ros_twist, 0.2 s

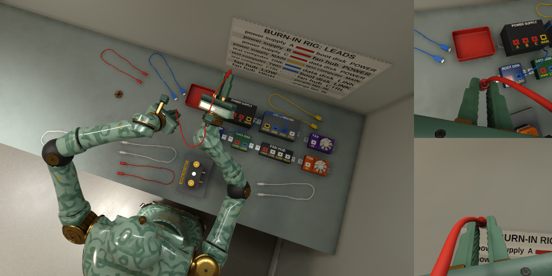R 738 -113 468, 92 -4 40, -16 -94 29, 11. L 618 41 274, 51 -24 -82, -42 -91 0, 11. Base. Camera 385 -153 1272, 18 5 -98, 31 -95 1

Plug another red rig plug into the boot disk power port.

right_twist: {linear: {x: 0.032, y: -0.032, z: -0.128}, angular: {x: 0.38, y: 0.61, z: -0.14}}
right_gripper: {position: 0.000}
left_twist: {linear: {x: 0.000, y: 0.000, z: 0.000}, angular: {x: 0.00, y: 0.00, z: 0.00}}
left_gripper: {position: 0.000}
cmd_vel: {linear: {x: 0.000, y: 0.000}, angular: {z: 0.00}}
